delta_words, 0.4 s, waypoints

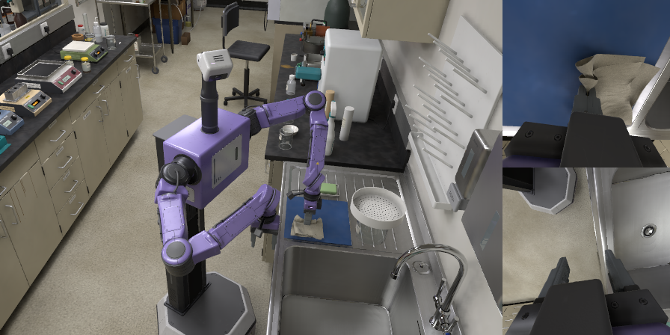R 89 1085 1062, 0 100 0, 99 0 -12, 61. L 288 1215 1326, -2 100 -8, -15 -9 -99, 3. Base. Camera 1233, 2 58 81, 100 -4 0

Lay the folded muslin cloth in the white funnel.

R right 1 down 1 tipaway 0 L up 40 near 10 tipaway 0 close 3 B500500500
